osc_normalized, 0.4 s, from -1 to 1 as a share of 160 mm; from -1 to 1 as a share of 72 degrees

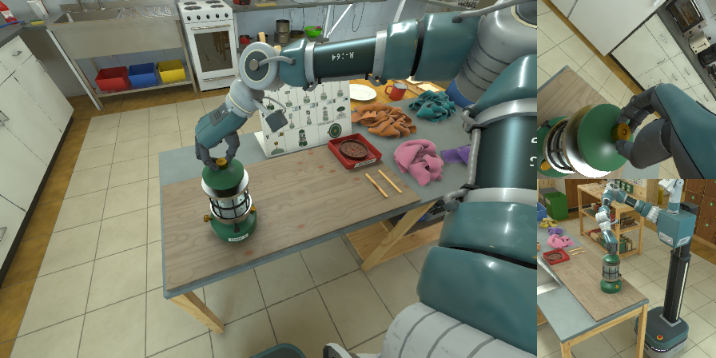R 504 -50 281, 16 2 -99, -4 100 1, 13, tips 12 31 123, 24 60 124, 5 58 124, -10 43 56, -22 42 51. Base. Head -20 48. Camera 127 -31 621, 63 -23 -74, -34 -94 0

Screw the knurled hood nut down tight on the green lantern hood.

[0.001, 0.000, -0.002, -0.004, -0.001, -0.107, 1.00, 0.010, 0.030, -0.019, -0.002, -0.013, -0.008, 0.004, -0.007, -0.004, 0.000, 0.000, 0.000, 0.000, 0.000, 0.000, 0.000, 0.000, 0.000, 0.000, 0.000]
